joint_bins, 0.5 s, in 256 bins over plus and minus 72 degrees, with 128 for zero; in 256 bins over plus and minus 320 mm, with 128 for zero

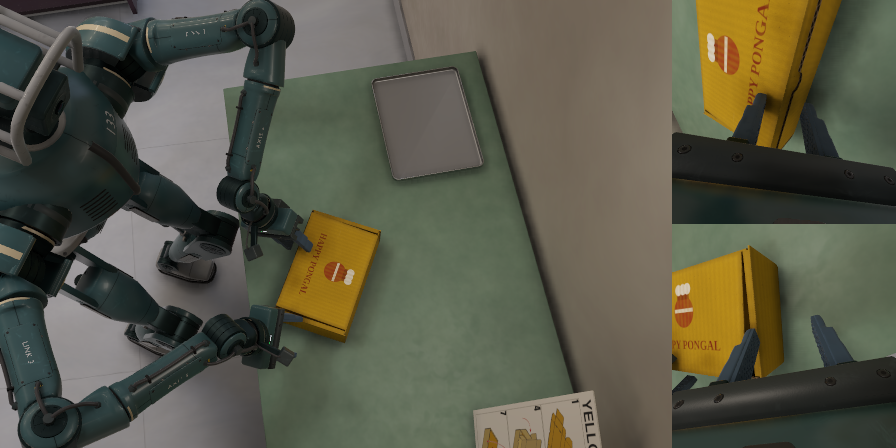R joints 107 47 -122 110 78 -39 65, 514 -147 874, 41 33 -85, 13 -94 -31, 59. L joints 112 16 -120 113 69 -64 13, 462 33 885, 49 0 -87, -87 1 -49, 40. Torso joints 329. Base. Camera 710 -394 2215, -13 35 -93, 95 31 -2

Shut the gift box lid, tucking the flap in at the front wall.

130 129 129 129 131 126 126 138 127 129 128 128 127 128 128 93 128 128 128 128
